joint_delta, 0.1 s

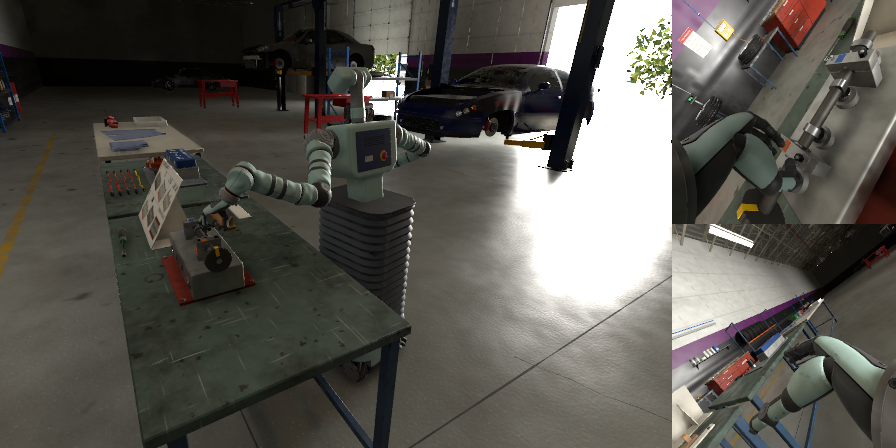R joints -6 73 -23 111 23 35 97, 401 -275 149, 21 98 -5, 98 -20 9, 81, tips 13 -10 103, 18 89 104, 3 90 105. L joints -44 36 89 84 93 -92 15, -68 763 188, 0 0 -100, -47 -88 0, 11, tips 15 -23 91, 14 -56 92, 6 -37 62. Torso joints 227. Base. Camera -1099 1230 666, 66 -64 -38, -69 -72 2

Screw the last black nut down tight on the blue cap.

L499502501512508499498501t501500500i500500500m500500500 B500500500
